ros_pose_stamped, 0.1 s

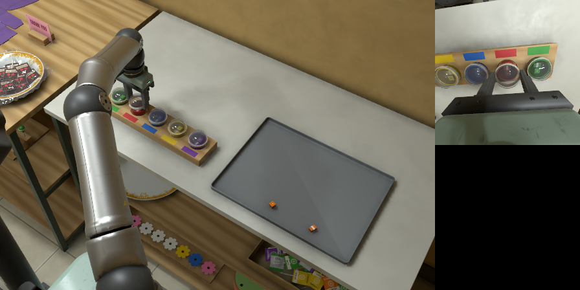R 574 426 69, 0 0 -100, 4 100 0, 54. Base. Camera -213 -367 1181, 54 34 -77, 55 -84 1
pose: {position: {x: 0.5739, y: 0.4261, z: 0.0687}, orientation: {x: 0.020, y: 1.000, z: 0.002, w: 0.000}}
gripper: {position: 0.0536}
base: {forward: 0.0000, left: 0.0000, turn_left: 0.000}

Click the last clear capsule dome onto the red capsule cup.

pose: {position: {x: 0.5739, y: 0.4261, z: 0.0637}, orientation: {x: 0.021, y: 1.000, z: 0.001, w: 0.000}}
gripper: {position: 0.0476}
base: {forward: 0.0000, left: 0.0001, turn_left: 0.000}
